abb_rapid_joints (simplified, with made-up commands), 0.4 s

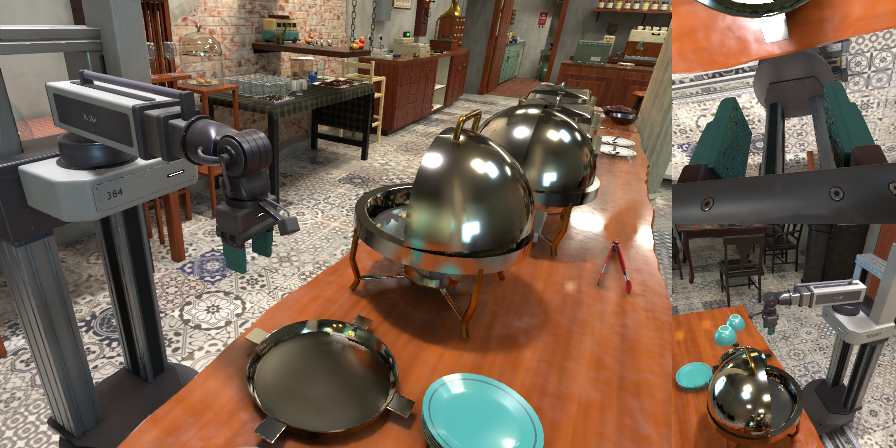R joints 5 34 27 0 -90 -5, 509 -41 989, 0 0 -100, 0 -100 0, 56. Torso joints 702. Camera 955 -533 1375, -44 78 -44, 86 51 5
MoveAbsJ [5.0,34.3,27.3,-0.2,-90.1,-5.0], v10, fine, tool0;
g_MoveTo 56.0;
Set_torso [701.8];

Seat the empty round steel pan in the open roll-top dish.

MoveAbsJ [3.9,31.6,24.7,0.1,-90.2,-3.9], v30, fine, tool0;
